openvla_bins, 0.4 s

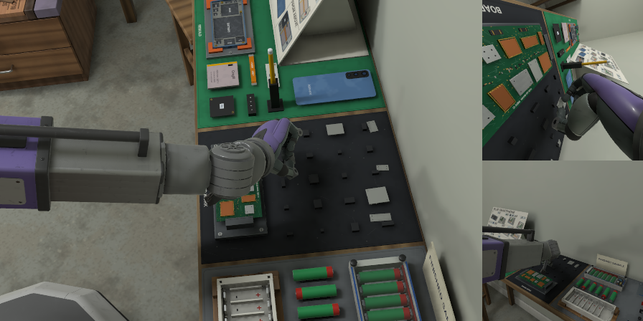R 95 -3 1064, 69 33 65, -13 -82 55, 0, tips 18 33 104, 19 62 105, 7 34 78, -8 29 70, -18 31 62. Base. Camera 908, -10 -58 -81

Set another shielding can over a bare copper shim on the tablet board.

64 147 123 130 131 131 0 127 129 128 128 128 128 128 128 127 128 128 127 128 128 127 128 128 128
